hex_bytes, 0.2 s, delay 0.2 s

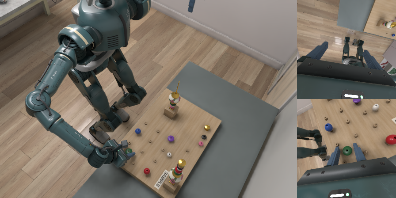R -11 1063 451, 54 71 45, 64 0 -77, 42. L 265 662 985, 0 100 0, -57 0 -82, 110. Base. Camera 1118, 6 82 57, 100 -7 0

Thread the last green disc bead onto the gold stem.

8008008008008008009E0800800800800800800000800800800
